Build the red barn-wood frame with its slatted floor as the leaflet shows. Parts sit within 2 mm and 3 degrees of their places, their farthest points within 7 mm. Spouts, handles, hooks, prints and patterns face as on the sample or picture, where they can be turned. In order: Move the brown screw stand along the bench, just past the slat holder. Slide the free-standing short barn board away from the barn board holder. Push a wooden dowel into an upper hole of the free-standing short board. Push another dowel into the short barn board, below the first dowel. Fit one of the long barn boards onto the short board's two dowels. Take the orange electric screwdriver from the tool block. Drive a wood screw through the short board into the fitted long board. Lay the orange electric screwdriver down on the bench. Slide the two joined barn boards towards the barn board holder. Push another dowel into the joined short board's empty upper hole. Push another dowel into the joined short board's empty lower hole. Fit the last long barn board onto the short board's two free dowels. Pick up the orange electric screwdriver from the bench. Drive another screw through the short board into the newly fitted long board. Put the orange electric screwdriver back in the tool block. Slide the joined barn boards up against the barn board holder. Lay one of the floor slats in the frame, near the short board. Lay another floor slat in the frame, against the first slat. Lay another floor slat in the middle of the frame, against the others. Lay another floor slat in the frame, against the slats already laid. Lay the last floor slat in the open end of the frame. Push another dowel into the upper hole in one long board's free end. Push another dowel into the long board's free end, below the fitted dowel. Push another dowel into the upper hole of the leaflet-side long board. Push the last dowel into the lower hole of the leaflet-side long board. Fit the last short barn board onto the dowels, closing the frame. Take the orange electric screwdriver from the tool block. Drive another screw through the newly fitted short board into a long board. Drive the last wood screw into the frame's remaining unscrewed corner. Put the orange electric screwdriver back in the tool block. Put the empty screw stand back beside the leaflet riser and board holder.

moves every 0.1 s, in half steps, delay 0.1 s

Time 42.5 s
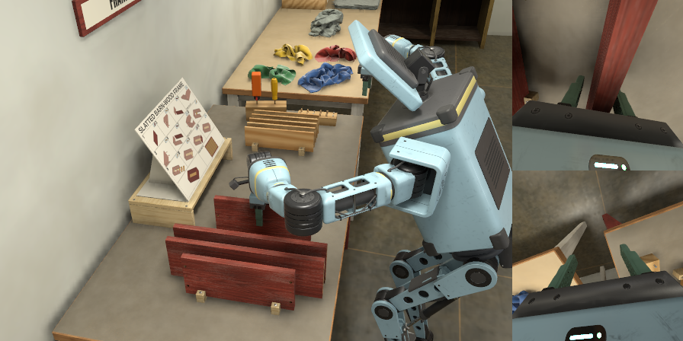C533 R620750795500600500463499407079e670693737 L498763579500600500524500597041e525700507

hold
hold
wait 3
R498500498500496500460 L500492502
R496500499502490500460 L506488509
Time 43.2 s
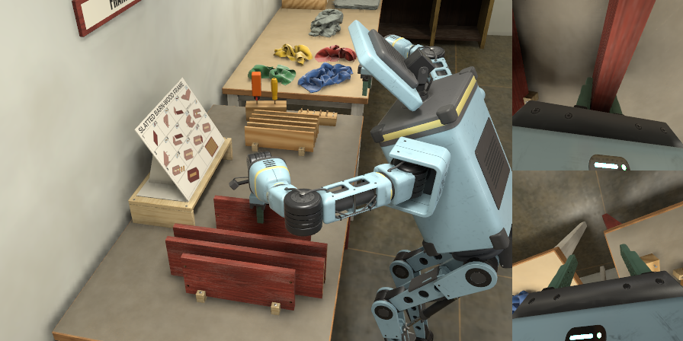C533 R620750795500600500463499407079e670693737 L498763580500600500524500597019e525700507

R493502497502482500460 L525486539e489488522
R493502495502474500460 L545490566e479490546
R491504493504468499472 L556488582e475496559
R489504494504464497500 L559492588e475496569
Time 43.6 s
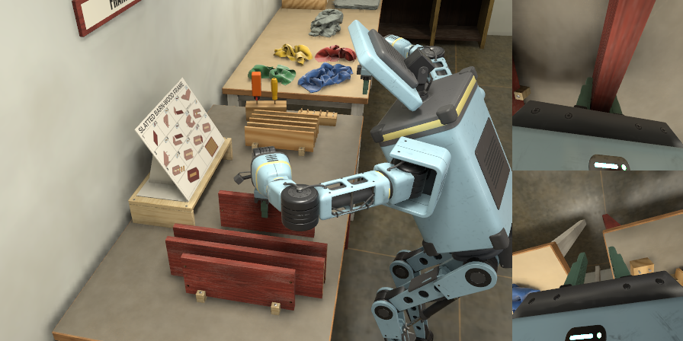C533 R619750795500600501476501403039e670693737 L503762587500600500523500597019e522698512

R487500492504462497500 L557494588e477496573
R486504490504462497500 L554498580e482498574
R489504492504462497500 L540502556500500498500e488500553
R487502492502462498500 L524506533e494502535
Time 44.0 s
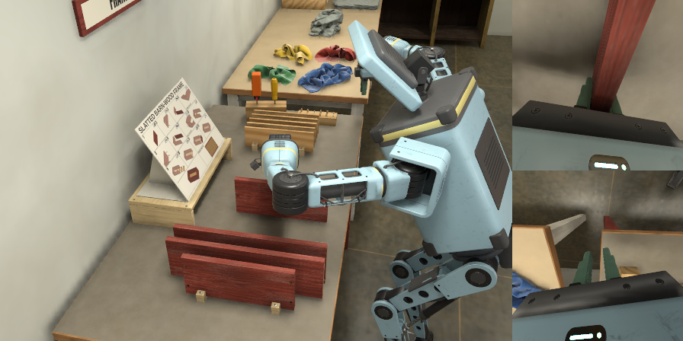C533 R616751793501600504504504400019e671693737 L515761605500600499523501597019e517698528

R486502490502462498500 L510508513e498504512
R486502490504462497500 L503506504502500500514e500502500
R489504492504462497500 L500504500
R489504492503462495500 L502502498
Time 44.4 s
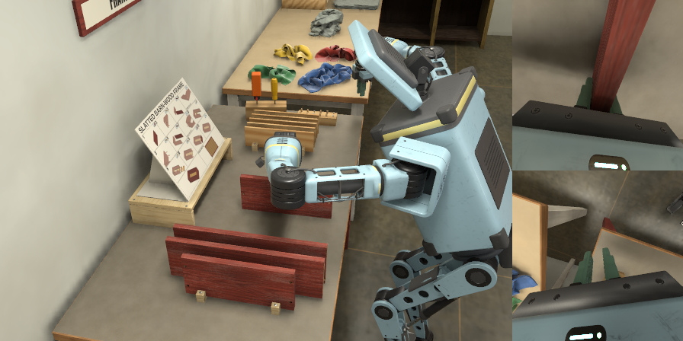C533 R613751791501600507533506406019e670693737 L519763610500600500523500597020e517699533

R487502492503464495500 L508500497
R485502492503462495500 L519502495
R487502492503462495500 L539502492
R487502492503464495500 L557500487
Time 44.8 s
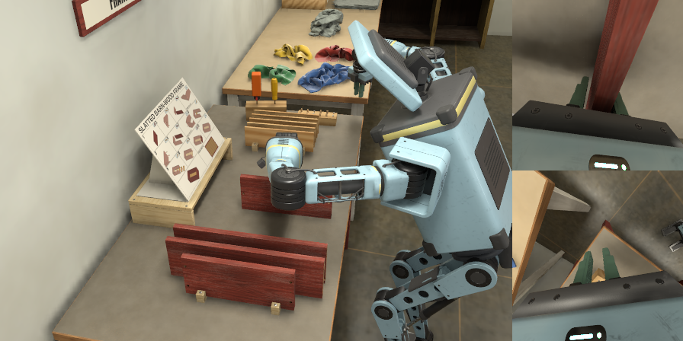C533 R610752789502599510559507420019e670693737 L521763609500600500523500597033e517699532

R487502492503462495500 L574500484
R487502492503462493500 L582502483
R487502492501462494500e489492498 L576502484e501498504
R487502492501462494500 L565500485e499492504
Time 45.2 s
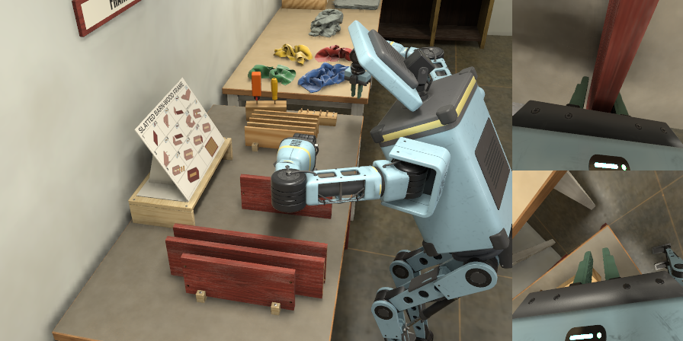C533 R607753788503599514580506440019e669693737 L536764606500600500523500597033e517699531

R487502492503464493500 L545500491
R486504490503464493500 L529502493498500498467
R486502490503462493500
R487502492503462491500 L504500499500500500500
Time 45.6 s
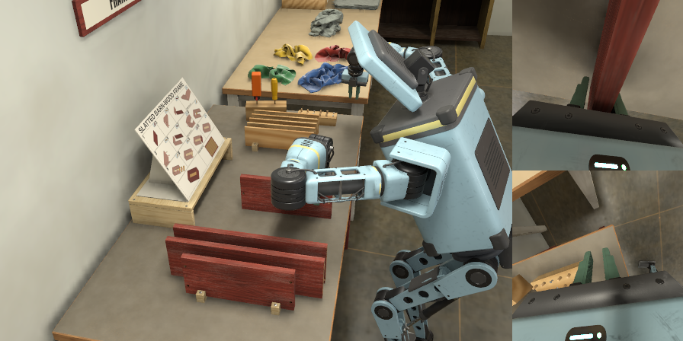C533 R604753786504599516594502465019e668693737 L546764603500600500523500597025e517699532

R487502492503462491500
R487502492503464491500
R487504492501464492500
R487504492501462492500e490494500
